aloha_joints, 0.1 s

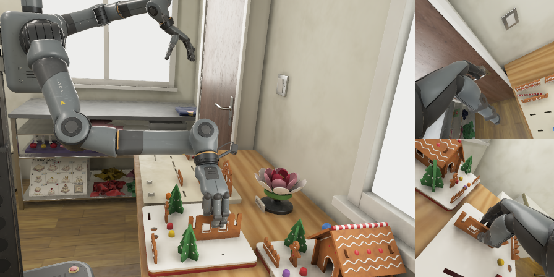R joints 5 37 14 76 -5 -87 87, 422 -680 79, 2 -4 -100, -25 -97 4, 19, tips 16 29 123, 25 65 125, 6 65 124, -13 40 65. L joints 98 54 -70 88 -104 80 -124, 606 36 428, 0 0 -100, -100 0 0, 96, tips 17 13 122, 29 -106 123, 6 -107 125, -18 -107 121. Torso joints 769. Base. Camera 28 -1312 513, 46 84 -29, 88 -46 8
[1.712, 0.950, -1.227, 1.535, -1.817, 1.389, -2.158, 1.00, 0.017, 0.013, 0.122, 0.029, -0.106, 0.123, 0.006, -0.107, 0.125, -0.018, -0.107, 0.121, 0.087, 0.639, 0.240, 1.321, -0.089, -1.522, 1.525, 0.20, 0.016, 0.029, 0.123, 0.025, 0.065, 0.125, 0.006, 0.065, 0.124, -0.013, 0.040, 0.065, 0.769, 0.000, 0.000, 0.000]

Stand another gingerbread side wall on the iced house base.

[1.711, 0.951, -1.227, 1.536, -1.817, 1.389, -2.158, 1.00, 0.017, 0.013, 0.122, 0.029, -0.106, 0.123, 0.006, -0.107, 0.125, -0.018, -0.107, 0.121, 0.087, 0.644, 0.249, 1.345, -0.086, -1.546, 1.513, 0.20, 0.016, 0.029, 0.123, 0.025, 0.065, 0.125, 0.006, 0.064, 0.124, -0.013, 0.040, 0.066, 0.769, 0.000, 0.000, 0.000]
